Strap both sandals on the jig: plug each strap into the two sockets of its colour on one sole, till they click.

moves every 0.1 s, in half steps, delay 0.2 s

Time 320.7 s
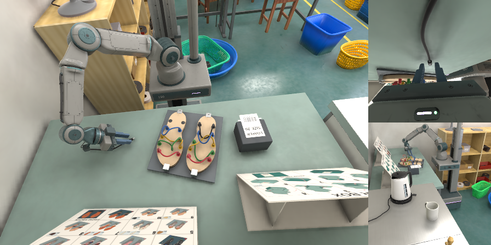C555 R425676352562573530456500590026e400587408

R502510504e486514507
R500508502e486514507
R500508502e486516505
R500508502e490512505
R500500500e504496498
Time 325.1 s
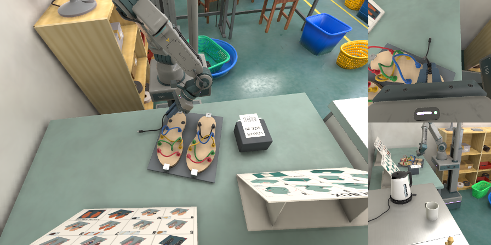C555 R470662371431569479470500595010e456555404

hold
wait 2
R500502500
R500506500
R500510500
R500514500
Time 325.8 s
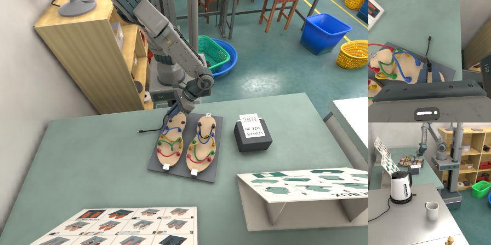C555 R471663372431569479470500595010e456556403

R500514500500500502500
R500512500
R500510500
R500510500
R500512500
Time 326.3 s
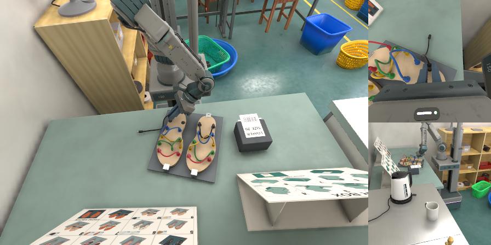C555 R471666371431569479470499595010e457558399

R500512500
R498512500e489516483
R498514502e482520477
R498516502e480524475
R498518502e487520479
